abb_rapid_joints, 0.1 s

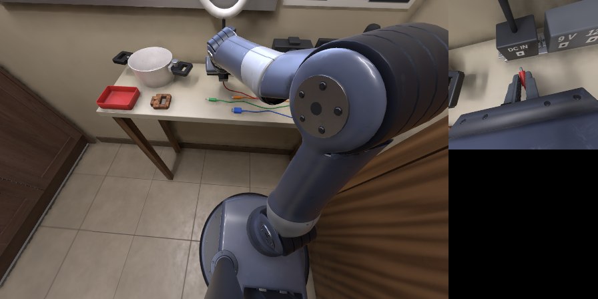R joints -28 19 84 -23 39 34, 571 213 856, 67 8 -74, 12 -99 0, 12. Torso joints 218. Base. Camera 8 159 1228, 51 4 -86, 8 -100 0
MoveAbsJ [-28.1,18.9,84.2,-22.7,38.8,34.3], vmax, fine, tool0;
g_MoveTo 11.7;
Set_torso [218.1];
Set_base [0.0,0.0,0.0];

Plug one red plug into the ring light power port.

MoveAbsJ [-29.5,22.2,80.6,-28.4,42.3,43.9], vmax, fine, tool0;
g_MoveTo 0.0;
Set_base [0.0,-0.1,0.0];
